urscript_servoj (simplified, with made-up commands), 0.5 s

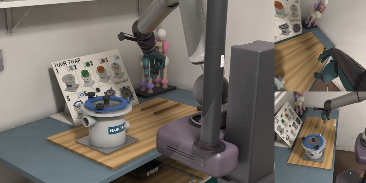R joints -49 15 -59 115 -28 42 80, 459 -117 248, -1 1 -100, 38 -93 -1, 42, tips 15 18 124, 23 75 125, 6 75 125, -10 41 66, -21 39 59. Torso joints 730. Base. Camera -712 1014 685, 71 -64 -29, -67 -74 0
servoj([-0.8551, 0.2642, -1.0301, 2.0087, -0.4934, 0.7305, 1.3893])
rq_move(145)
set_thumb([0.015, 0.018, 0.124])
set_index([0.023, 0.075, 0.125])
set_middle([0.006, 0.075, 0.125])
set_ring([-0.010, 0.041, 0.066])
set_little([-0.021, 0.039, 0.059])
set_torso([0.730])
set_base([0.000, 0.000, 0.0000])

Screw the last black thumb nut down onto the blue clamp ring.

servoj([-0.1222, 0.1821, -0.6442, 2.0107, -0.0064, 0.3548, 0.1961])
rq_move(146)
set_thumb([0.015, 0.019, 0.124])
set_index([0.023, 0.074, 0.125])
set_ring([-0.010, 0.041, 0.065])
set_little([-0.021, 0.039, 0.060])
